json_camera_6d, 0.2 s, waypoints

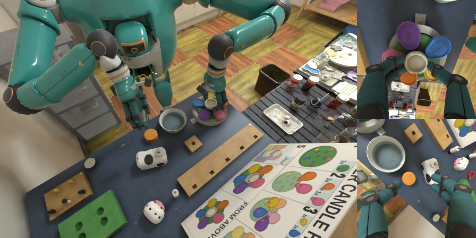R -112 -5 532, 32 75 58, -7 63 -77, 61, tips 0 -40 146, 12 38 147, -12 38 147. L 134 -69 654, 6 58 81, -61 -62 49, 41, tips 0 29 145, 12 -29 147, -12 -28 146. Base. Camera 568, -4 -56 -83
{"right": {"position": [-0.112, -0.005, 0.532], "rotation": [0.945, -0.208, -0.251, -0.066, 0.631, -0.773], "gripper": 0.061, "thumb": [0.000, -0.040, 0.146], "index": [0.012, 0.038, 0.147], "middle": [-0.012, 0.038, 0.147]}, "left": {"position": [0.134, -0.069, 0.654], "rotation": [-0.794, 0.518, -0.318, -0.605, -0.625, 0.493], "gripper": 0.041, "thumb": [0.000, 0.029, 0.145], "index": [0.012, -0.029, 0.147], "middle": [-0.012, -0.028, 0.146]}, "base": [0.000, 0.000, 0.000]}

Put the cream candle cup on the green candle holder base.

{"right": {"position": [-0.113, -0.004, 0.532], "rotation": [0.946, -0.208, -0.251, -0.066, 0.631, -0.773], "gripper": 0.061, "thumb": [0.000, -0.039, 0.145], "index": [0.012, 0.039, 0.147], "middle": [-0.012, 0.039, 0.146]}, "left": {"position": [0.133, -0.069, 0.656], "rotation": [-0.794, 0.518, -0.318, -0.605, -0.625, 0.493], "gripper": 0.026, "thumb": [0.000, 0.001, 0.134], "index": [0.012, -0.005, 0.139], "middle": [-0.012, -0.006, 0.139]}, "base": [0.000, 0.000, 0.000]}
